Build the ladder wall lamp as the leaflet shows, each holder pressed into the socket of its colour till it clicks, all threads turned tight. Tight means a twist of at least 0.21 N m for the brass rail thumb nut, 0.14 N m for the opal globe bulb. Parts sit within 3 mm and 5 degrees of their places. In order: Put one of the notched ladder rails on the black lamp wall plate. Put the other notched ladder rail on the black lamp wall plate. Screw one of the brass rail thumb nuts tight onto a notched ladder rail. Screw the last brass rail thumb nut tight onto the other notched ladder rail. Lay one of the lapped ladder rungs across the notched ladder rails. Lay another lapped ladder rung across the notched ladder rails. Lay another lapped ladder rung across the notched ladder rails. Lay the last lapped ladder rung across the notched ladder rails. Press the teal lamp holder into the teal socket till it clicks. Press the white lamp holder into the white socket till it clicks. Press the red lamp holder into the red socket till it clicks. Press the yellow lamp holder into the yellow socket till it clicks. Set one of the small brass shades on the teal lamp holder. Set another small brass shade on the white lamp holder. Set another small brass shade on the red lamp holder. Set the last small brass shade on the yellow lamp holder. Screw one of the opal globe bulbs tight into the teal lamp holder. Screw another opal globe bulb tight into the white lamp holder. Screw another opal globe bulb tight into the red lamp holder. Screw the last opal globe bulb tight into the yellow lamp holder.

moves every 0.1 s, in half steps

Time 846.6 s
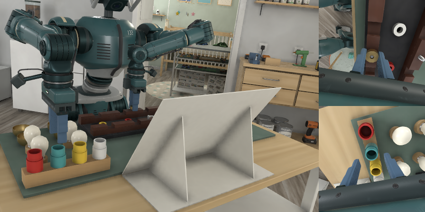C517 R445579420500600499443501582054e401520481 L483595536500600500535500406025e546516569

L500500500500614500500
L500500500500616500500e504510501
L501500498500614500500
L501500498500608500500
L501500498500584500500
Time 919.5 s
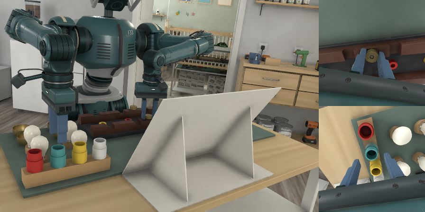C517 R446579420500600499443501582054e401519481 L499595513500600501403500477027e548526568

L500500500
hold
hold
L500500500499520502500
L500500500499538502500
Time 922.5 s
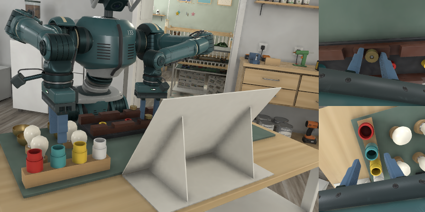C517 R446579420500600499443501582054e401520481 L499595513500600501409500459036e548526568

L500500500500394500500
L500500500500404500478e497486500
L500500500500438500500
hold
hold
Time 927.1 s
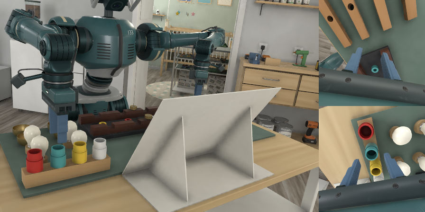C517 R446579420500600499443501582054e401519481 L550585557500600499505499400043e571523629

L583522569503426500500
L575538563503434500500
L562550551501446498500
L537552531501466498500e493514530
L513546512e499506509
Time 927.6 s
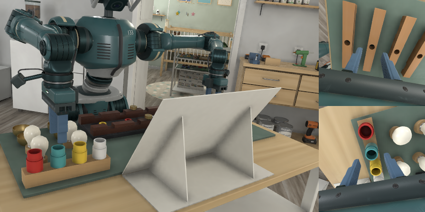C517 R446579420500600499443501582054e401519481 L567596572500600501557501418043e569530646

L502528501e501504498
L500510500500500500500
hold
hold
L500516500
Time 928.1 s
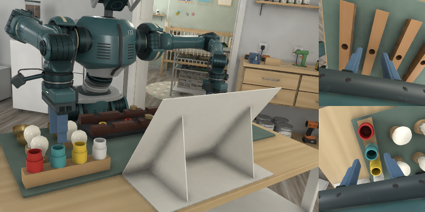C517 R446579420500600499443501582054e401519481 L567599572500600501557501418043e569531646

L500532500
L500536500
L500530497
L500518500
L500506500
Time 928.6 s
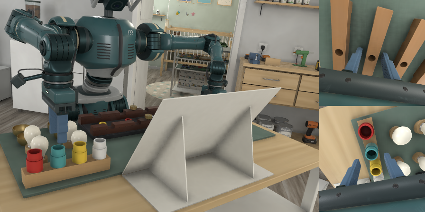C517 R446579420500600499443500582054e401519481 L567607572500600501557501418043e569532644

hold
L500500500500500500460
L500500500500500500460
L500500500500500500460
hold
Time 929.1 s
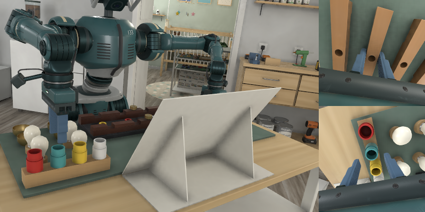C517 R446579420500600499443501582054e401519481 L567607572500600501557501418024e569533644

hold
hold
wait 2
L493470495500504500500
L479442488500508500500
L457434471500518500500e505476476
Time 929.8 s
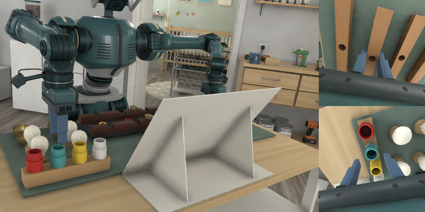C517 R446579420500600499443501582054e401519481 L565601571500600500555500416024e569531644

L433442457500528500500e508468454
L418458446500534500500e509466433
L412474444500536500500
L409484442499538502500
L407490441499538502500
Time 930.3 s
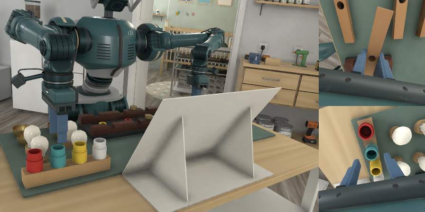C517 R446579420500600499443501582054e401520481 L544590557500600500526500404024e571523626

L410490441500538500500
L408490439500538500500
L410490441499538502500e474480398
L409490442499538502500
L409490442499538502500
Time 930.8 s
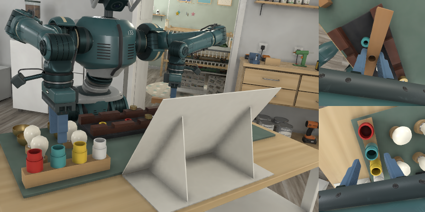C517 R446579420500600499443501582054e401520481 L519588541500600500490500400024e566519597

L409492442500538500500
L410490441500538500500
L410488441499538502500e440496413
L409490442499538502500e433496418
L409492442497538500500e429498424
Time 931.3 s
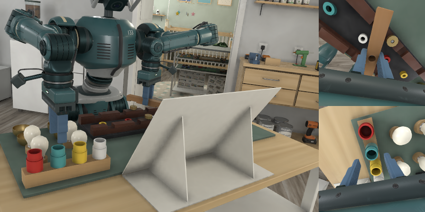C517 R446579420500600499443501582054e401519481 L494585525500600501456501410024e550517573

L409490442499538502500
L409490442499538502500
L411494442500536500500
L411502442498536499500
L416518445497536500500
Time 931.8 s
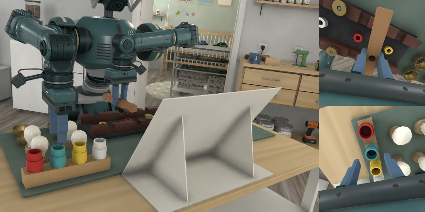C517 R446579420500600499443501582054e401520481 L470584508500600501427501431024e528520555

L428534453497530500500
L459544471500518500500
L487544488
L501528498
hold
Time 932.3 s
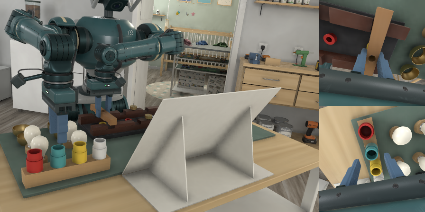C517 R446579420500600499443501582054e401520481 L459593502500600501418500443024e516527549

hold
hold
hold
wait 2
L503500500
hold
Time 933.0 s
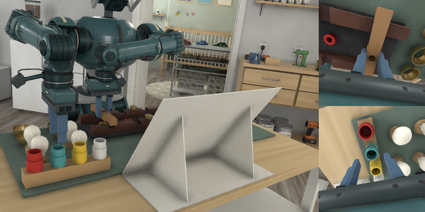C517 R446579420500600499443501582054e401520481 L460593502500600501418500443024e516527549

L500500500
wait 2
L500502500
L498506499
L498510499
L500512500
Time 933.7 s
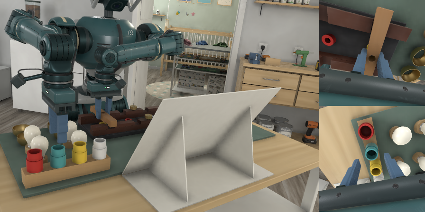C517 R446579420500600499443501582054e401520481 L459595502500600501418500443024e516528549

L500514500497500500500
L500514500
L500514500500500500500
L500514500
L500510500
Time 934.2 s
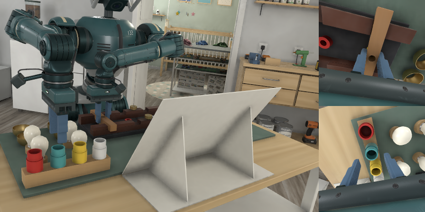C517 R446579420500600499443501582054e401520481 L459599502500600500418500443024e516530549

hold
hold
L500500500500500500512
hold
hold
hold
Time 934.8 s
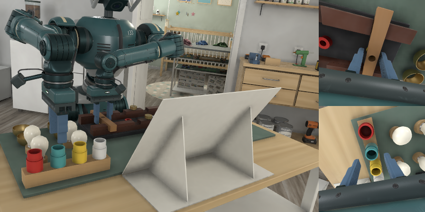C517 R446579420500600499443501582054e401520481 L459599502500600500418500443036e516530549

L502486501
L502462501
L517446514500492500500
L545444537500480500500
L568456556500470500500
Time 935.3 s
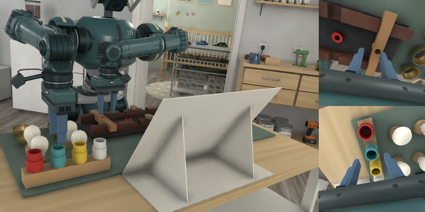C517 R445579420500600499443501582054e401520481 L464589505500600500422500437036e522524552

L578474566500464500500e589464551
L585490570500460500506e589472558
L587500572502460501500e587482564
L587502572502462501500
L587502572501460498500
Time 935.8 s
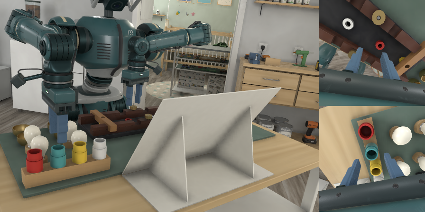C517 R446579420500600499443501582054e401519481 L486586524499600499448499414042e546517568

L585504570501460498500
L585504570502462501500
L587502572502460501500
L587502572503460500500e553496604
L587504572501460498500
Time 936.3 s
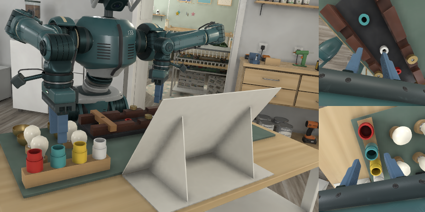C517 R446579420500600499443500582054e401520481 L509586544500600499483499401042e564517594

L587504572501460498500
L587502572502462501500
L587502572502462501500
L587502572501460498500
L587502572501460498500e496522620
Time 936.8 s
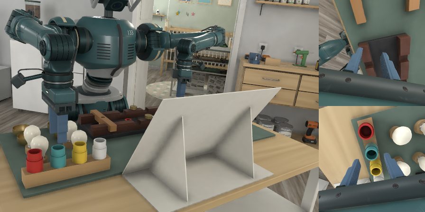C517 R446579420500600499443501582054e401520481 L532587563500600499520499402042e571522627

L587506572503462500500
L587508572503462500500
L582520568501464498500
L573536562501466498500
L555548547501474498500
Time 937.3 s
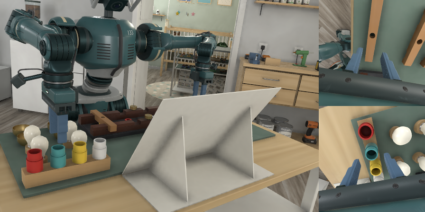C517 R446579420500600499443501582054e401520481 L554591582500600500553500415042e565532656

L528550523
L508538506
L503518500500500500500
hold
hold
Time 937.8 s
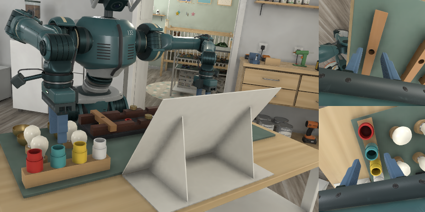C517 R446579420500600499443501582054e401520481 L558599584500600500557500418042e564535659

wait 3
L498500499
hold
L498500499
hold
hold
L500516500
L500534500
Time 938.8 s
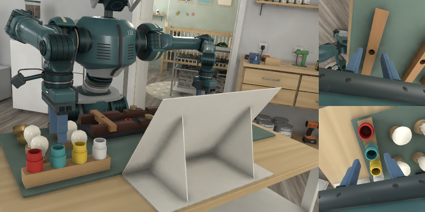C517 R446579420500600499443501582054e401520481 L558601584500600500557500418042e564535659

L499538502502500501500
L499530502
L500516500
hold
hold
L500500500500500500460
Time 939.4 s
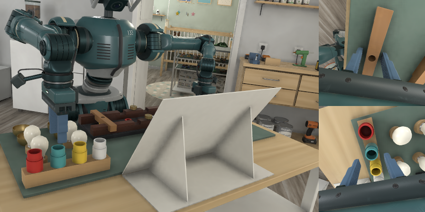C517 R446579420500600499443501582054e401520481 L558607584499600500557501418042e564535657

L500500500500500500460
L500500500500500500460
L500500500500500500467
hold
hold
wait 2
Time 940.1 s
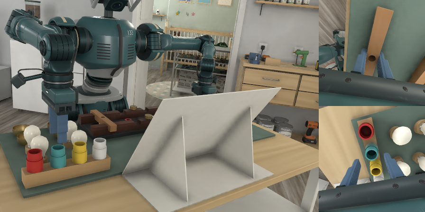C517 R446579420500600499443501582054e401520481 L558607584499600501557501418024e564535657

L497468498500502500500
L490436490500506500500
L473420476500516500500
L455424460500526500500e517462456
L436442445500536500500e525456427
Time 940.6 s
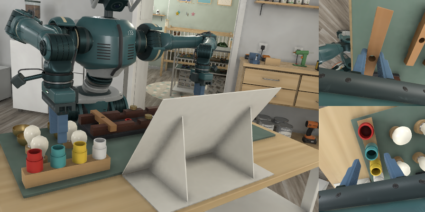C517 R446579420500600499443501582054e401520481 L551590578500600500544500410024e566531653

L426462435500542500500e526458405
L420482430500546500500e521458392
L418494429499548502500
L416498428499548502500
L419498427499546502500
